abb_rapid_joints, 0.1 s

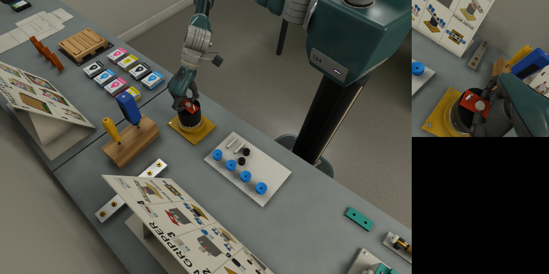R joints 95 75 -102 124 -116 52 -131, 489 -206 111, -2 10 -99, 98 20 1, 18, tips 17 24 107, 17 68 108, 6 45 63, -10 43 56, -22 41 51. Torso joints 638. Base. Camera 731 334 765, -28 -50 -82, -83 56 -6
MoveAbsJ [94.7,74.6,-102.0,124.1,-116.4,51.7,-130.7], vmax, fine, tool0;
g_MoveTo 17.6;
Set_thumb [16.7,23.8,106.8];
Set_index [17.1,68.2,108.1];
Set_middle [6.5,44.7,62.6];
Set_ring [-10.3,43.1,56.1];
Set_little [-21.9,41.5,51.2];
Set_torso [638.2];
Set_base [0.0,0.0,0.0];

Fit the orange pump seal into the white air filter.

MoveAbsJ [94.7,74.6,-102.0,124.2,-116.5,51.7,-130.6], vmax, fine, tool0;
g_MoveTo 2.5;
Set_thumb [16.5,26.3,105.3];
Set_index [17.6,63.8,106.6];
Set_middle [6.5,44.8,62.5];
Set_ring [-10.7,42.7,55.7];
Set_little [-21.3,41.5,51.8];
